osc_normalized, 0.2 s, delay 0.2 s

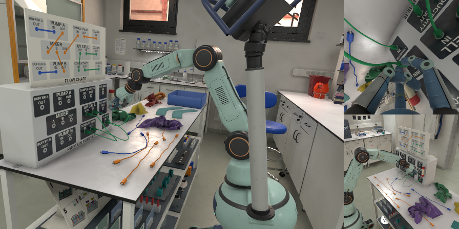R 637 -111 156, 65 -9 -75, 76 9 65, 18, tips 0 29 102, 11 0 142, -12 0 142. Base. Camera 10 928 455, 27 -93 -25, -95 -29 8

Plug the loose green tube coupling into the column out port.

[0.007, 0.000, -0.004, 0.000, 0.000, 0.000, 0.79, 0.000, 0.000, 0.000, 0.000, 0.000, 0.000, 0.000, 0.000, 0.000, 0.000, 0.000, 0.000]
